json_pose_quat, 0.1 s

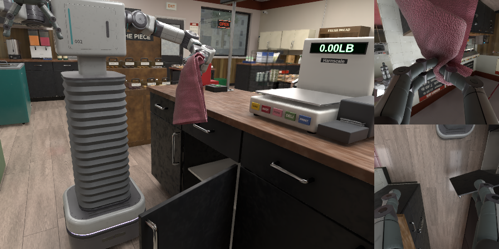R 489 -251 1224, 0 0 -100, 0 100 0, 126, tips 0 -75 146, 12 74 147, -12 74 147. L 568 296 1131, 61 -77 -17, 79 60 11, 0, tips 0 11 145, 12 -6 144, -12 -6 146. Camera 1464 -238 1185, -82 49 -30, 50 86 3
{"right": {"position": [0.489, -0.251, 1.224], "rotation": [0.001, 0.000, 1.000, 0.000], "gripper": 0.126, "thumb": [0.000, -0.075, 0.146], "index": [0.012, 0.074, 0.147], "middle": [-0.012, 0.074, 0.147]}, "left": {"position": [0.568, 0.296, 1.131], "rotation": [0.594, 0.372, 0.670, -0.246], "gripper": 0.000, "thumb": [0.000, 0.011, 0.145], "index": [0.012, -0.006, 0.144], "middle": [-0.012, -0.006, 0.146]}}

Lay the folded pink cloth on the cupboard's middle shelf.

{"left": {"position": [0.572, 0.304, 1.116], "rotation": [0.614, 0.347, 0.670, -0.231], "thumb": [0.000, -0.021, 0.124], "index": [0.012, 0.018, 0.132], "middle": [-0.012, 0.019, 0.131]}}
